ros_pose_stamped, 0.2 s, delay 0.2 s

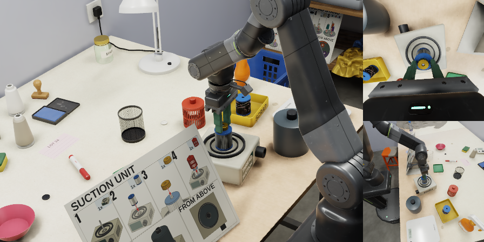R 517 -128 153, 0 0 -100, -11 99 0, 37. Camera -373 1040 1157, 56 -62 -56, -78 -63 -8
pose: {position: {x: 0.5172, y: -0.1276, z: 0.1530}, orientation: {x: 0.056, y: -0.998, z: 0.000, w: 0.001}}
gripper: {position: 0.0369}

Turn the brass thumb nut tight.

pose: {position: {x: 0.5174, y: -0.1275, z: 0.1531}, orientation: {x: 0.439, y: -0.899, z: 0.000, w: 0.002}}
